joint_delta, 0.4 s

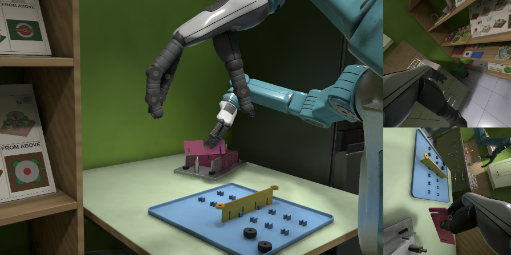R joints -43 59 81 68 116 -96 -121, 260 -682 124, 47 -16 -87, 41 91 6, 0, tips 15 41 124, 21 55 126, 4 55 125. L joints 110 6 -57 90 57 -115 67, 542 5 338, -1 0 -100, -100 0 1, 96, tips 15 12 123, 21 -106 124, 4 -106 125. Torso joints 191. Base. Camera 708 470 400, -31 -93 -18, -95 31 3

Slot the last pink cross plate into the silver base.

R516480509460436623594500t502514495i499491497m501495498 B500500500
